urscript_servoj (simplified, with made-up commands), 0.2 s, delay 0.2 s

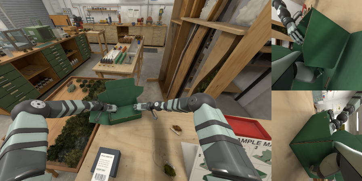R joints 99 11 19 76 -36 -6 -104, 585 -20 34, 50 24 -83, -9 97 23, 16, tips 11 26 103, 17 53 104, 3 56 105, -11 57 102. L joints 102 36 32 84 -6 -15 -116, 570 180 15, 36 0 -93, -14 99 -5, 0, tips 18 -39 101, 13 -47 105, 2 -40 104, -10 -40 100. Torso joints 806. Base. Head 0 43. Camera 134 0 665, 73 0 -68, 0 -100 0
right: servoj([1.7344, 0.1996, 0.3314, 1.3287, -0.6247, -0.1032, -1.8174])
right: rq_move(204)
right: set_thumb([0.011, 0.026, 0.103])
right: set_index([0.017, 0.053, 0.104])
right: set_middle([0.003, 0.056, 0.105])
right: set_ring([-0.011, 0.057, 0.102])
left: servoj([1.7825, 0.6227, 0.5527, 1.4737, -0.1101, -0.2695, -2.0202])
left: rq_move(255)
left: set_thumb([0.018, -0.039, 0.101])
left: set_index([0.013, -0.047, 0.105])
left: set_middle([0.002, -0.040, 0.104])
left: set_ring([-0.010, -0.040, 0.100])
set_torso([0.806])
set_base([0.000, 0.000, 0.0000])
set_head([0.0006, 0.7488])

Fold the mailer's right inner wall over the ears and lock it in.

right: servoj([1.6849, 0.1924, 0.3381, 1.2744, -0.6330, -0.1172, -1.8109])
right: rq_move(255)
right: set_thumb([0.014, 0.036, 0.101])
right: set_index([0.017, 0.050, 0.104])
right: set_middle([0.003, 0.052, 0.104])
right: set_ring([-0.010, 0.054, 0.101])
left: servoj([1.7332, 0.6042, 0.5487, 1.4375, -0.1112, -0.2841, -2.0226])
left: set_thumb([0.016, -0.057, 0.092])
left: set_index([0.017, -0.030, 0.098])
left: set_middle([0.004, -0.034, 0.100])
left: set_ring([-0.010, -0.039, 0.100])
set_torso([0.805])
set_base([0.000, 0.000, -0.0004])
